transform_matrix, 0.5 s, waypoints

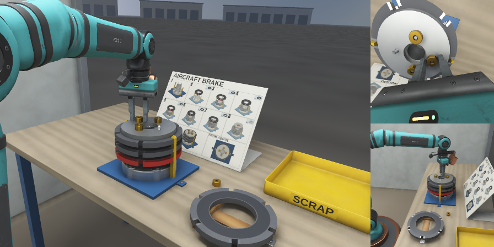R 665 -22 176, 0 0 -100, -5 100 0, 31. Camera -147 -336 482, 92 18 -35, 21 -98 4
matrix: -0.999 -0.046 -0.003 0.665 -0.046 0.999 -0.002 -0.022 0.003 -0.002 -1.000 0.176; gripper: 0.031

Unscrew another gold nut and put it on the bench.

matrix: -0.419 0.908 0.000 0.665 0.908 0.419 0.000 -0.022 0.000 0.000 -1.000 0.177
